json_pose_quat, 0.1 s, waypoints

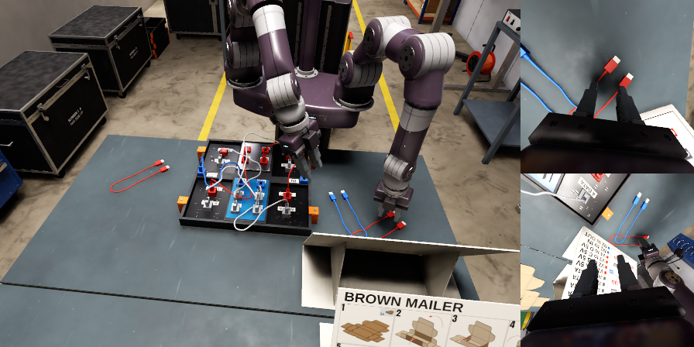R 408 137 270, -3 37 -93, -91 38 18, 36. L 289 381 53, -14 14 -98, 20 97 11, 36. Base. Camera 1031 226 837, -68 -25 -69, -34 94 0
{"right": {"position": [0.408, 0.137, 0.270], "rotation": [0.091, -0.532, 0.825, 0.168], "gripper": 0.036}, "left": {"position": [0.289, 0.381, 0.053], "rotation": [0.076, -0.094, -0.991, -0.062], "gripper": 0.036}, "base": [0.000, 0.000, 0.000]}

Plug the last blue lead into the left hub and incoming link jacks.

{"right": {"position": [0.371, 0.154, 0.243], "rotation": [0.042, -0.501, 0.855, 0.129]}, "left": {"position": [0.260, 0.348, 0.053], "rotation": [0.207, 0.040, -0.976, -0.051]}, "base": [0.000, 0.001, -0.001]}
